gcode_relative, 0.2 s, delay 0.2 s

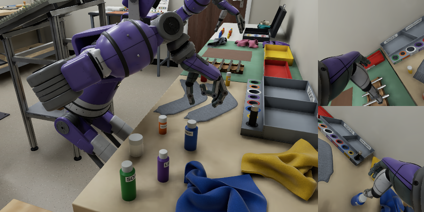R 425 -310 149, 1 0 -100, 99 15 1, 46, tips 15 16 125, 24 77 125, 6 77 125, -10 41 66. L 466 348 226, 0 0 -100, -100 0 0, 96, tips 15 12 123, 21 -106 124, 4 -106 125, -12 -107 122. Base. Camera 473 -967 455, -23 86 -45, 97 26 0

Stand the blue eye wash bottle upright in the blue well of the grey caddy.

T1 G91 G1 X-3.8 Y-3.1 Z-23.4 A0.0 B0.0 C0.0 S45.5
